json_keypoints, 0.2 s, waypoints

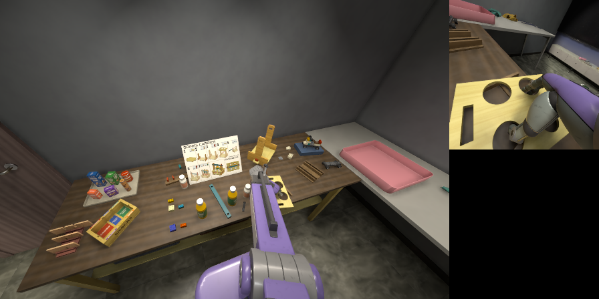R 458 -338 26, 18 -29 -94, -84 -54 0, 75, tips 15 3 122, 24 93 122, 6 92 123, -9 32 78, -19 32 70. Base. Camera 35 144 897, 70 -23 -67, -31 -95 0
{"arm": {"points": [436.0, -303.1, 138.6, 497.8, -312.6, 25.8, 418.1, -363.4, 25.9], "thumb": [14.9, 2.9, 122.0], "index": [23.7, 92.9, 122.1], "middle": [6.2, 92.0, 122.8], "ring": [-9.1, 31.5, 78.5], "little": [-18.6, 32.0, 70.4]}, "base": [0.0, 0.0, 0.000]}

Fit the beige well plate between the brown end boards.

{"arm": {"points": [435.6, -303.3, 137.1, 496.5, -313.3, 24.4, 418.8, -362.8, 24.4], "thumb": [14.7, 3.8, 122.1], "index": [23.7, 91.6, 122.8], "middle": [6.2, 91.4, 122.8], "ring": [-9.3, 31.5, 78.1], "little": [-17.3, 32.3, 70.5]}, "base": [0.0, 0.1, 0.000]}
